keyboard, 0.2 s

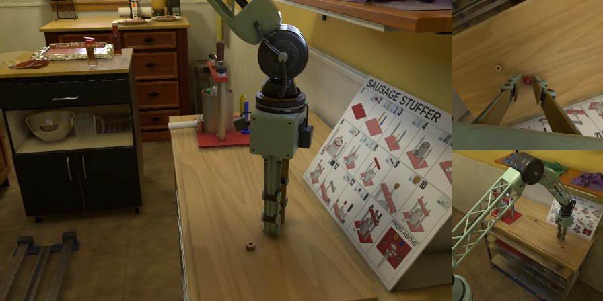R 97 474 719, 0 100 0, 35 0 94, 33. Base. Camera 1378, 0 41 91, 100 1 0

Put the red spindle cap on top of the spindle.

> x16
